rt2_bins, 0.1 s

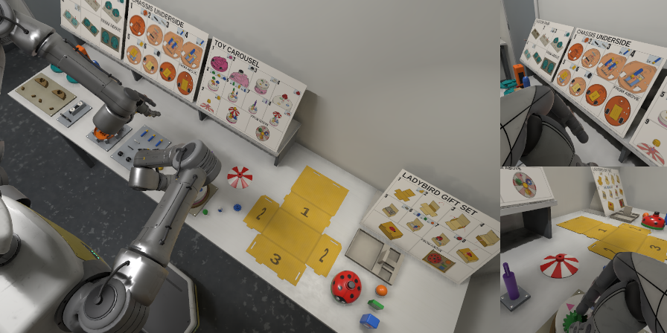R 533 21 883, 46 14 -87, 32 -95 2, 3, tips 16 36 134, 17 63 136, 6 48 73, -11 45 65. L 603 201 1142, 55 -26 -79, -43 -90 0, 16, tips 15 -28 134, 16 -73 136, 7 -47 80, -11 -44 71. Base. Camera 201 -449 2015, 41 24 -88, 57 -82 4

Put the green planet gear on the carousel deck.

0 128 129 127 128 126 126 255 128 128 128 128 128 128 128 128 128 128 128 128 128 128 128 128 128 128 215 128 128 128 128 128 128 128 128 128 128 128 128 128 128 128
